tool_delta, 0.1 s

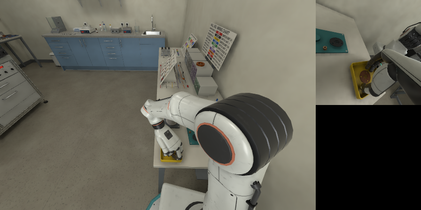R 75 656 319, 0 100 1, 69 1 -73, 56, tips 21 27 177, 34 104 178, 9 104 178, -14 60 79, -31 60 72. Camera 682, 0 68 73, 100 0 0

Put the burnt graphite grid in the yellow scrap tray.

R500500500500500500502t500499500i500500500m500503500r501500500l499500500
